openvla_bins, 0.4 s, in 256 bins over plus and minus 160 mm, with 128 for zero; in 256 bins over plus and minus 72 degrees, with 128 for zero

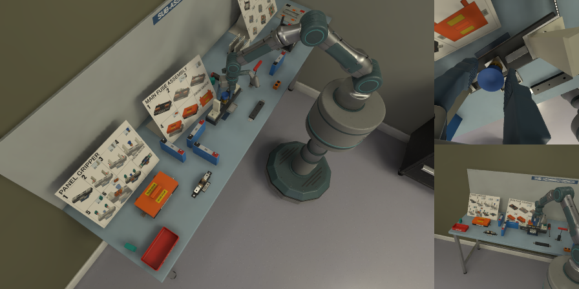R 66 -272 1517, -6 47 88, 98 -14 14, 50. Base. Camera 1334, 6 -47 -88

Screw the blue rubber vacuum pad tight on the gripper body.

119 120 132 133 91 60 142 128 128 128
